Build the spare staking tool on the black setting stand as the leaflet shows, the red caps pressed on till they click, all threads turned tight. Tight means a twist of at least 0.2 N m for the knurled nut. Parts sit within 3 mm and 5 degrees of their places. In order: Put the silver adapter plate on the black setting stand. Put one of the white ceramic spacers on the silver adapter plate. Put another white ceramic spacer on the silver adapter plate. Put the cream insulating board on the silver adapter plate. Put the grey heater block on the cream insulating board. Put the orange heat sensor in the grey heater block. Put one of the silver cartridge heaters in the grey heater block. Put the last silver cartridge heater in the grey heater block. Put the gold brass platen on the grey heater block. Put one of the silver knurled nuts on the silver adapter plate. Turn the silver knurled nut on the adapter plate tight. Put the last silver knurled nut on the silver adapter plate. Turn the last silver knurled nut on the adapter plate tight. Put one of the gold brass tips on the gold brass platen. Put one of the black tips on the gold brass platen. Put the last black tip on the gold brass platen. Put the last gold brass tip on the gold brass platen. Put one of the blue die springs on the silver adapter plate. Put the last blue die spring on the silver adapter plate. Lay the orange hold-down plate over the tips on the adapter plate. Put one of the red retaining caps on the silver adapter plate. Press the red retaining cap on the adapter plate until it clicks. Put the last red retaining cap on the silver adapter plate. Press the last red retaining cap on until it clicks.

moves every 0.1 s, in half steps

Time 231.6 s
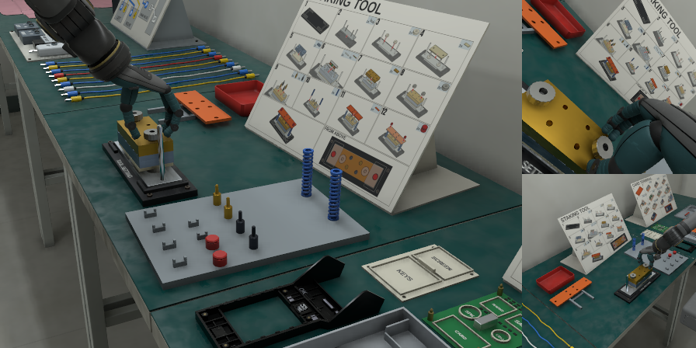C525 R456588473501600500592499538035t512515604i517563605m503563605e419500396

R503468497t501501500
R517448484500498500500
R537438465500496500500i500499500m500499500
R560450442499494502500t500504500i500495500m500495500
R579472427499494502500
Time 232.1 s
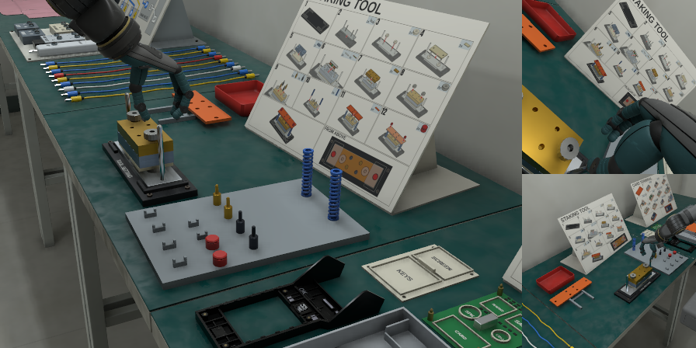C525 R462579467501600500592500540030t513518604i517560605m503560606e411494393

R588500419499494502500t500504500i500495500m500495500e483518464
R588522417502492501500t500504501
R580548425t500499500i500499500m500499500
R566572436500494500500t501506499i500495499m500497499
R548582456t500501500i500499500m500499500
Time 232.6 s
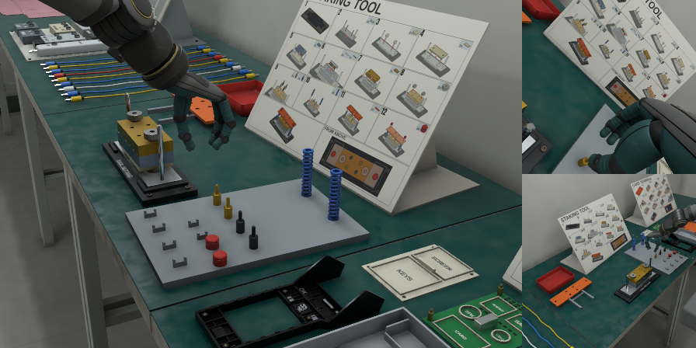C525 R479586452500600500590500545020t513522604i517555605m503556605e411500386

R528576475t500502500
R512554489m500501500
R503530497
hold
hold
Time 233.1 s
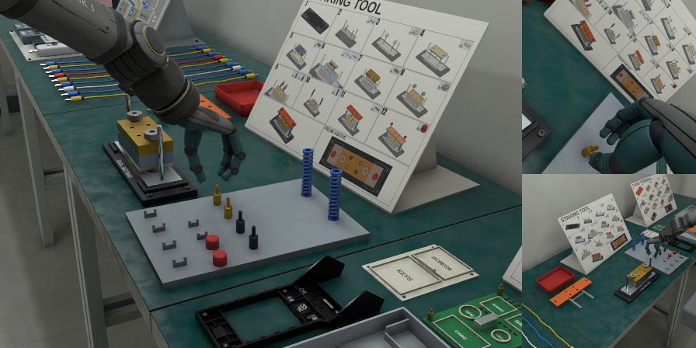C525 R482595449500600500589500545021t513523604i517556605m503556605e415507385

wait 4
R502498501
hold
hold
hold
R504518501
R506536500
R504548499
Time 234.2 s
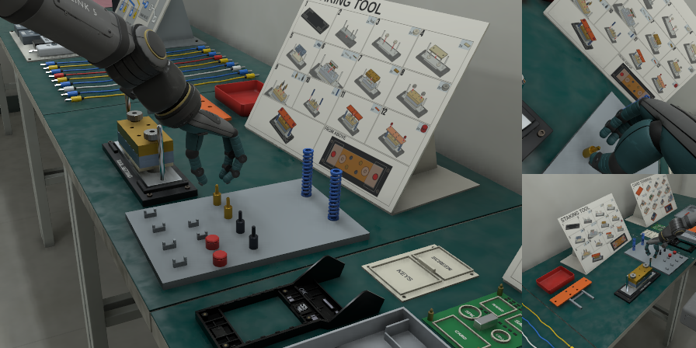C525 R482598450500600500589500545021t513523604i517556605m503556605e416509385

R502544499e513542491
R502530501
hold
hold
Rt500502500i500497500m500498500
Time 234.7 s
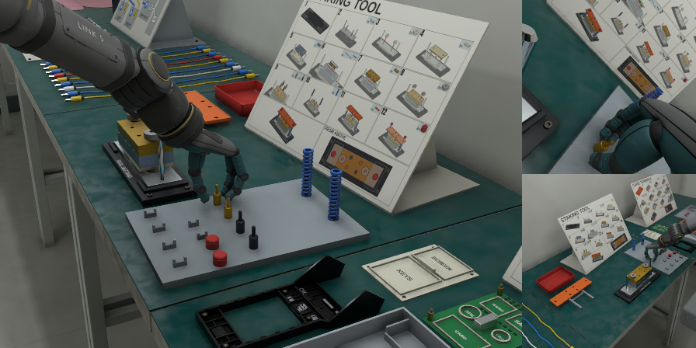C525 R483604449500600500589500545021t513523604i517556605m503556605e418515384

Rt500505500i500495500m500495500
Ri500495500
Rt500504500i500495500m500495500
Rt500504500i500495500m500495500
Rt500504500i500495500m500495500
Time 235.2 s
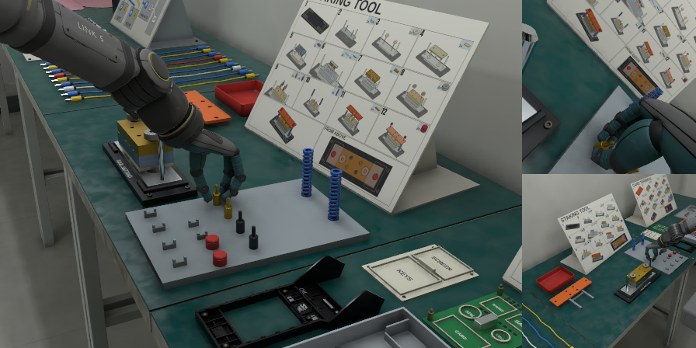C525 R483604449500600500589500545009t513528604i517549606m503550605e418515384

Rt500504500i500494500m500495500
Rt500501500i500498500m500499500
Rt500505498i500496498m500499499
Rt500507497i500496497
Ri500496498m500498499
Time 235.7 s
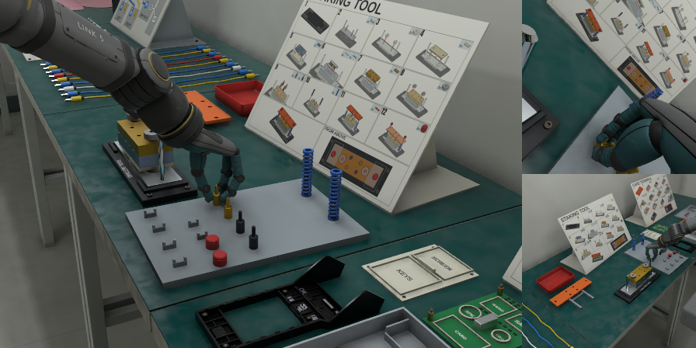C525 R483604449500600500589500545005t513529604i518547606m503548605e418515384

Rt501507498i500495499m500496499
hold
hold
hold
hold
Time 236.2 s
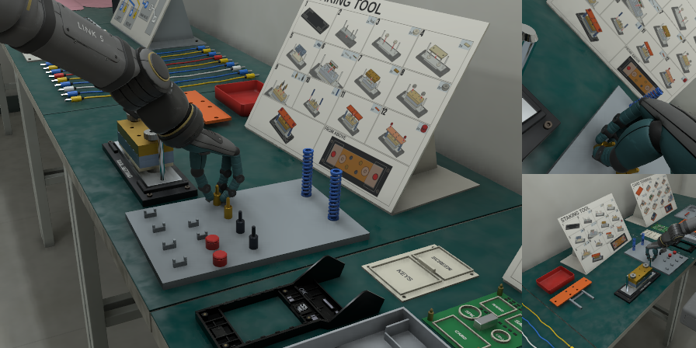C525 R483604449500600500589500545004t513530604i518546606m503547606e418515384

R500476500
R497450503
R488414511
R476396526
R453400547
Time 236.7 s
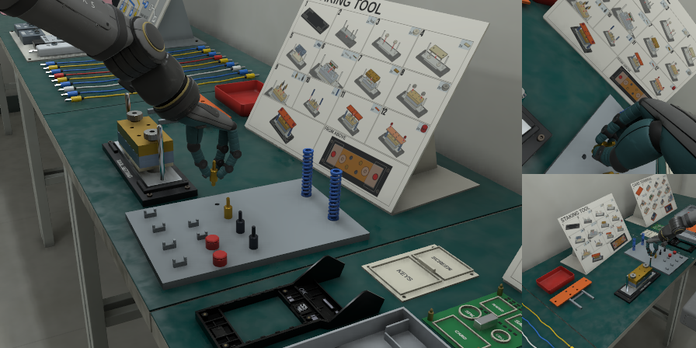C525 R481592451500600500589500545004t513530604i518545606m503547606e414505386

R433416568e471438523
R417440584e483454524
R409458592
R405472598
R405482598500498500500
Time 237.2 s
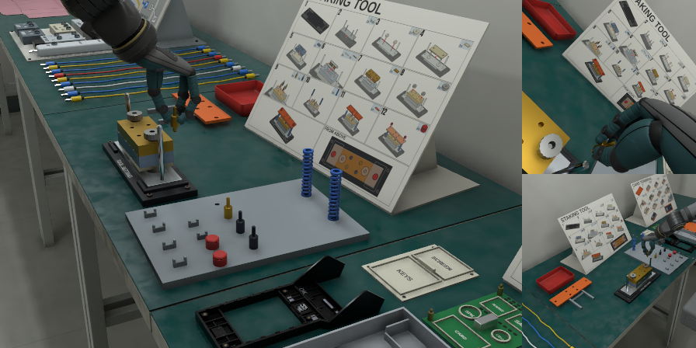C525 R466579466500600500589500545004t513530604i518545606m503547606e411495392

R405494598
R408508594
R427528573e548510556
R450540550
R476534524
